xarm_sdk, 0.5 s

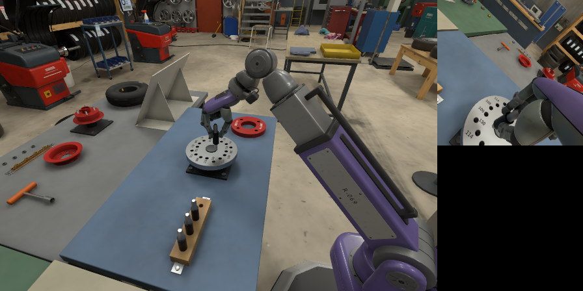R 552 -168 146, 0 0 -100, 100 4 0, 12, tips 16 34 122, 24 61 122, 6 61 122, -8 28 64, -17 31 56. Camera 441 361 492, 16 -79 -59, -98 -19 -1
arm.set_servo_cartesian([552.4, -167.6, 146.4, 179.8, -0.2, 92.2])
arm.set_gripper_position(108)
arm.move_thumb(15.8, 34.2, 121.9)
arm.move_index(23.8, 61.1, 122.4)
arm.move_middle(6.4, 61.1, 122.4)
arm.move_ring(-7.6, 28.3, 64.4)
arm.move_little(-16.6, 30.7, 56.5)

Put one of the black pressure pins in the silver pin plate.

arm.set_servo_cartesian([549.1, -244.1, 125.1, 179.9, 0.2, 92.0])
arm.set_gripper_position(0)
arm.move_thumb(16.7, 43.4, 118.8)
arm.move_index(22.8, 56.1, 121.2)
arm.move_middle(6.2, 56.8, 120.6)
arm.move_ring(-7.9, 28.4, 63.2)
arm.move_little(-16.0, 30.8, 57.3)
